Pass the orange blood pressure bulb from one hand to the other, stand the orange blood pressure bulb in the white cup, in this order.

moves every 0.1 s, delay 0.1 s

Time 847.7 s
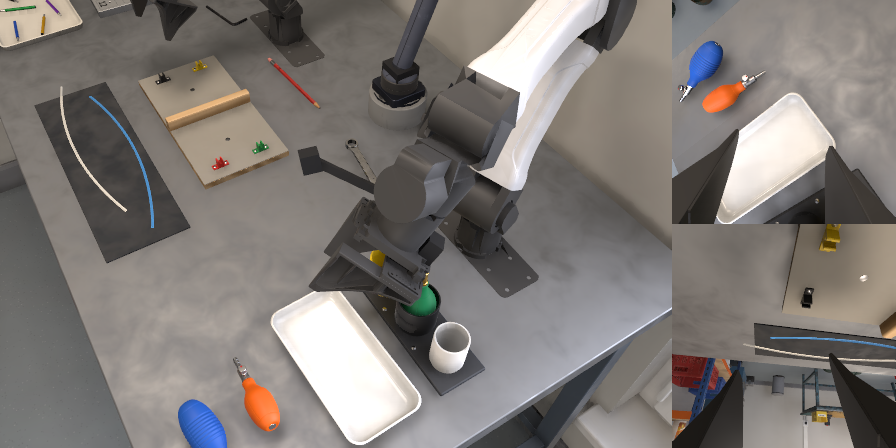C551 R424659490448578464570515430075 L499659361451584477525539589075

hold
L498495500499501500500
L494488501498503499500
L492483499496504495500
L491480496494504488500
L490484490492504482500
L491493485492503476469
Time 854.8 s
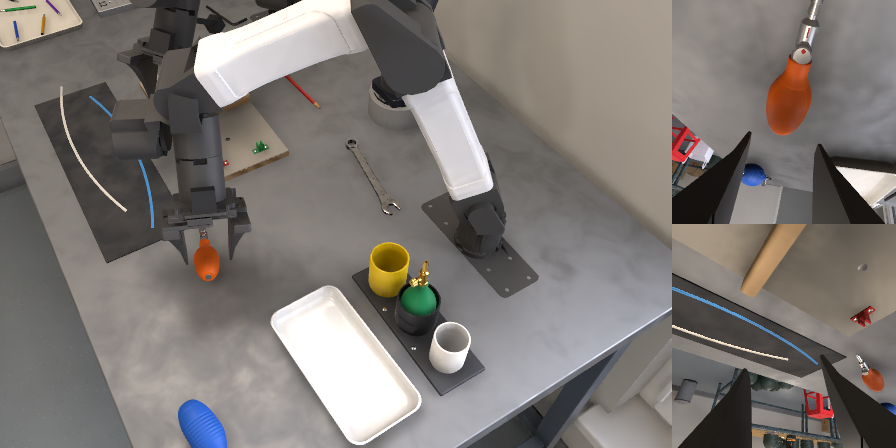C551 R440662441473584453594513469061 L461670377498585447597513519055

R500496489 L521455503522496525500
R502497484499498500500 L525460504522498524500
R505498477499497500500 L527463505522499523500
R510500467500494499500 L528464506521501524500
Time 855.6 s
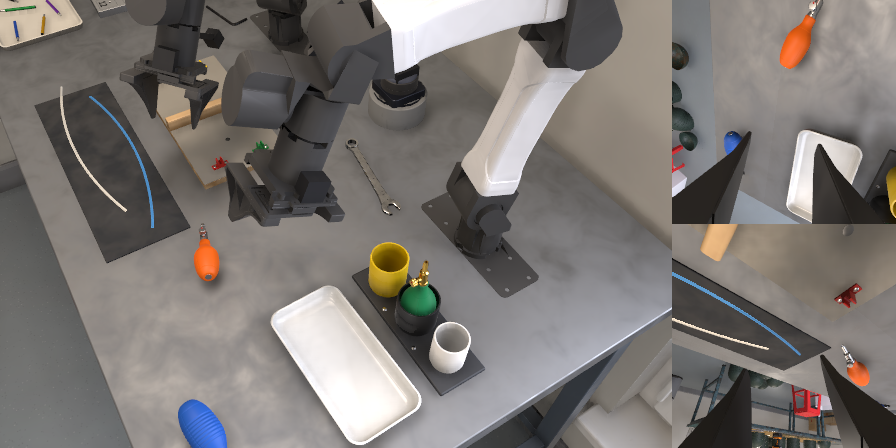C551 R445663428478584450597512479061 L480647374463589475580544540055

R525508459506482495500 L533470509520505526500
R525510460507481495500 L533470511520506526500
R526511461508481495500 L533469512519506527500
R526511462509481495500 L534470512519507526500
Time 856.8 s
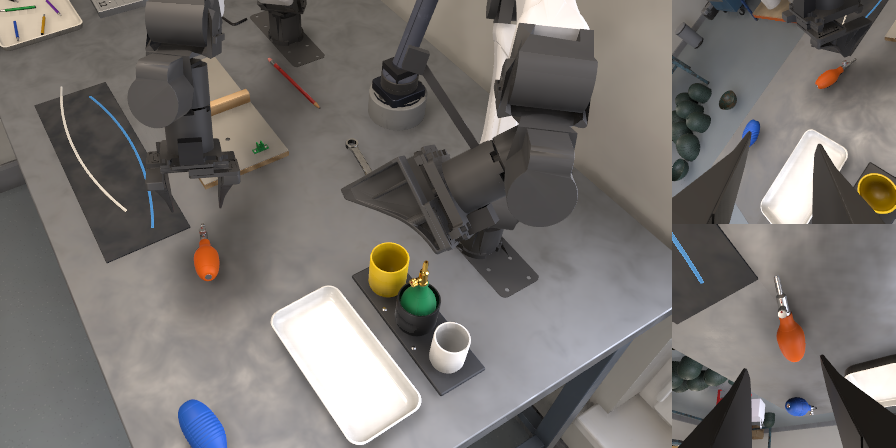C551 R458665390501588452598507516061 L508628365420560494540561568055

R507510500
hold
hold
R506515486499500501494
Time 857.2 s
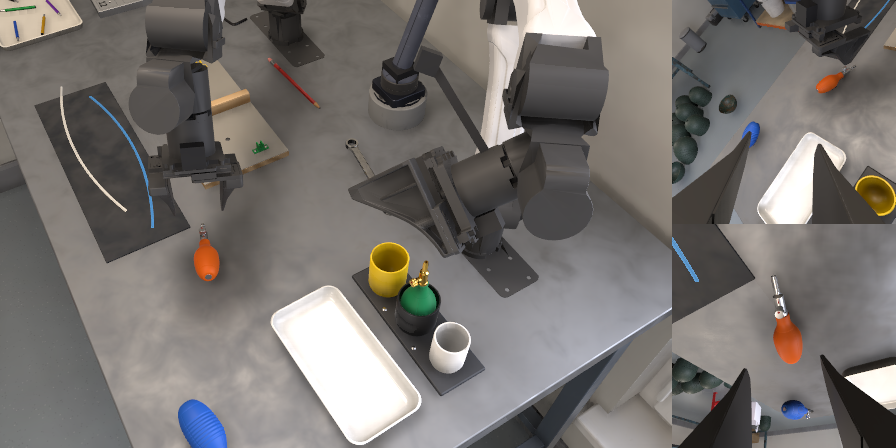C551 R458666390502588453598507517061 L509628366418558496539561569055

R505522473496502503500 L500494502500501502500
R505533464494503503500 L500495501
R503540460494504503500
R502542465
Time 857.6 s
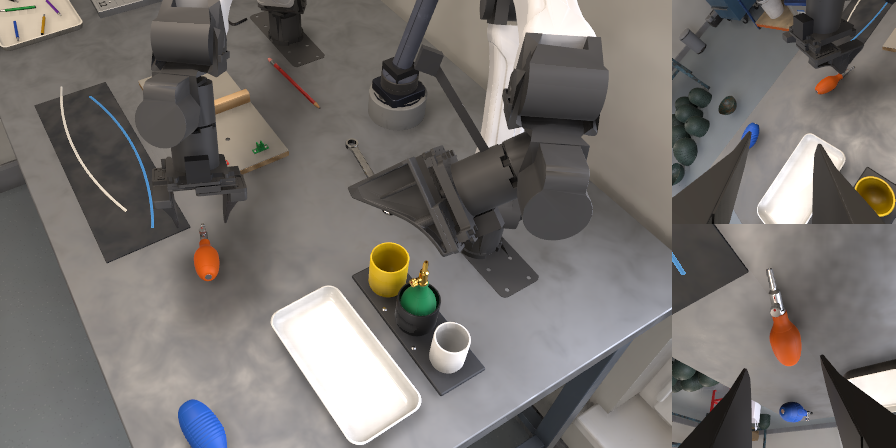C551 R460672385501588452598508517055 L509628366418558496539561569055

R499538472497503502500
R499529479498503502500
R499520484
hold
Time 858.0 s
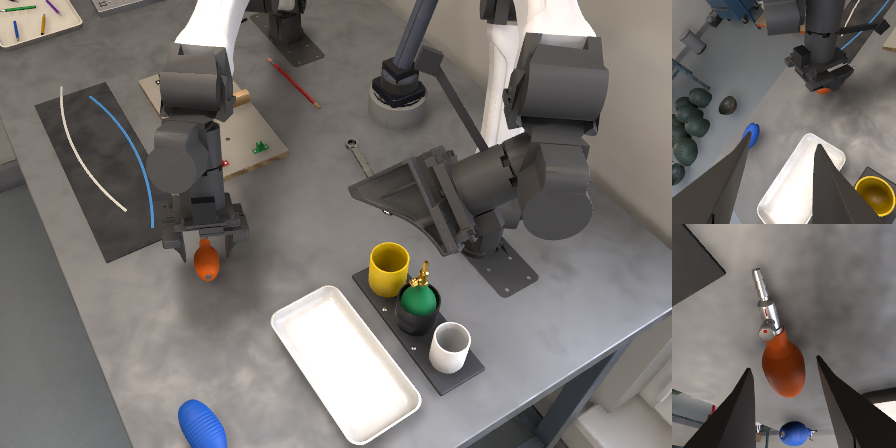C551 R460681381499588452598509515055 L509628366418558496540561569055

R501507489
hold
R501506491498501501500
R501506491498501501465
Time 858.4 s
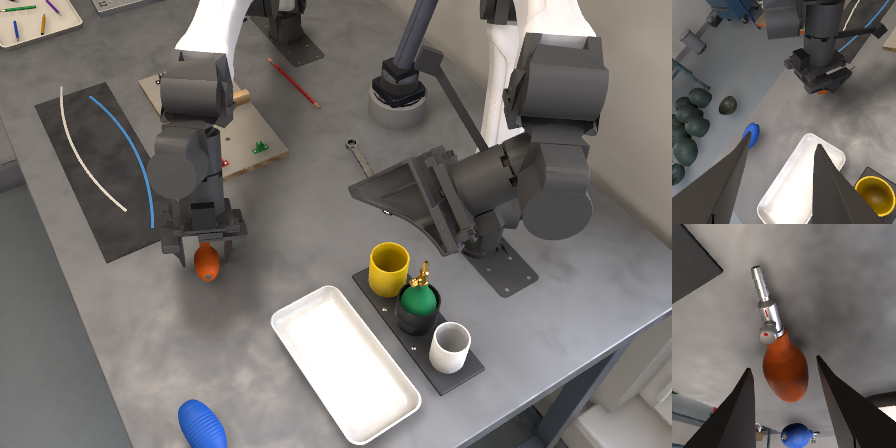C551 R460681380499587451598509515055 L509628366418558496540561569055

hold
hold
hold
R502505492499502500500
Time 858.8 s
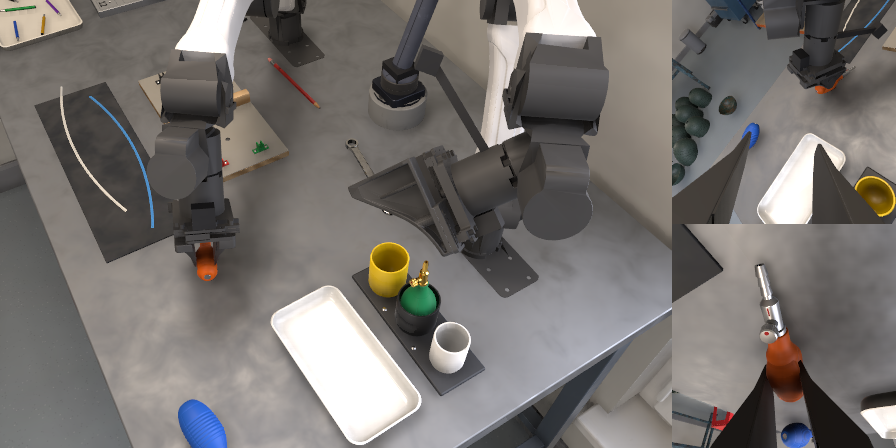C551 R460682380499587451598509515024 L509628366418558496540561569055

R505502494499505496500
R508498496499509491500
R511493499499513486500
R512487501499517481500
